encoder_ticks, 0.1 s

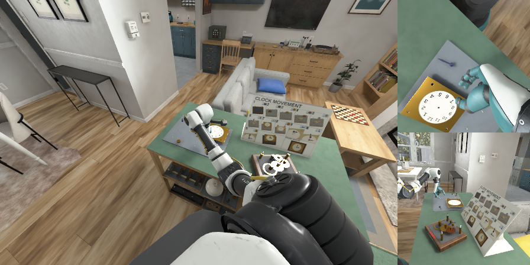R joints 24 19 89 12 -109 -123, 471 -424 100, 35 -61 -71, -36 62 -70, 27, tips 15 26 124, 24 67 125, 7 68 125, -10 40 66, -21 39 60. Torso joints 444. Base. Head -35 46. Camera 57 -51 698, 57 -40 -72, -58 -81 0
2323,2261,3062,2179,804,652,27,15,26,124,24,67,125,7,68,125,-10,40,66,-21,39,60,444,0,0,2048,1645,2570

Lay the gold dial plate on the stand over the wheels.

2342,2277,2972,2215,855,634,27,15,25,124,24,67,125,7,68,125,-10,40,66,-21,39,60,444,0,0,2048,1645,2570
